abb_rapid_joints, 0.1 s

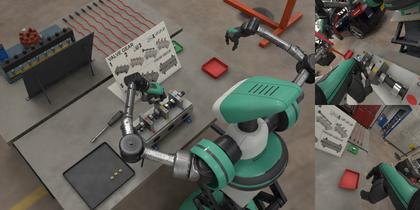R joints 123 87 -89 114 -102 85 -140, 472 -400 252, -1 0 -100, 97 -26 -1, 22, tips 15 21 124, 16 72 125, 6 44 74, -10 40 66, -21 39 60. L joints 103 40 -88 84 127 -81 -67, 496 91 155, 0 1 -100, 35 94 1, 0, tips 17 -35 106, 19 -56 108, 6 -43 65, -10 -41 58, -21 -40 53. Torso joints 227. Base. Camera -257 697 1404, 47 -38 -80, -65 -76 -2
T_ROB_R: MoveAbsJ [122.9,86.7,-88.7,113.8,-102.4,85.5,-139.7], vmax, fine, tool0;
T_ROB_R: g_MoveTo 22.3;
T_ROB_R: Set_thumb [15.2,20.7,124.3];
T_ROB_R: Set_index [15.6,72.4,125.1];
T_ROB_R: Set_middle [6.1,43.7,74.0];
T_ROB_R: Set_ring [-9.6,39.8,66.3];
T_ROB_R: Set_little [-20.8,39.1,60.0];
T_ROB_L: MoveAbsJ [103.3,40.4,-87.7,84.3,126.6,-81.2,-67.1], vmax, fine, tool0;
T_ROB_L: g_MoveTo 0.0;
T_ROB_L: Set_thumb [17.4,-35.3,105.8];
T_ROB_L: Set_index [18.6,-56.1,107.6];
T_ROB_L: Set_middle [6.3,-43.4,65.1];
T_ROB_L: Set_ring [-9.6,-40.8,57.9];
T_ROB_L: Set_little [-21.3,-40.1,52.7];
Set_torso [226.9];
Set_base [0.0,0.0,0.0];

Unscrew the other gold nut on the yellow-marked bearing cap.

T_ROB_R: MoveAbsJ [122.9,86.7,-88.7,113.8,-102.5,85.4,-139.7], vmax, fine, tool0;
T_ROB_R: Set_thumb [15.2,20.8,124.3];
T_ROB_R: Set_index [15.6,72.5,125.1];
T_ROB_R: Set_ring [-9.7,39.7,66.2];
T_ROB_R: Set_little [-20.6,39.1,60.1];
T_ROB_L: MoveAbsJ [106.8,49.4,-91.6,97.8,118.4,-64.2,-38.6], vmax, fine, tool0;
T_ROB_L: Set_thumb [18.0,-42.2,102.8];
T_ROB_L: Set_index [19.6,-49.1,104.3];
T_ROB_L: Set_middle [6.2,-44.4,63.8];
T_ROB_L: Set_ring [-10.5,-41.8,56.0];
T_ROB_L: Set_little [-21.2,-40.7,51.2];
Set_base [0.1,-0.1,0.0];
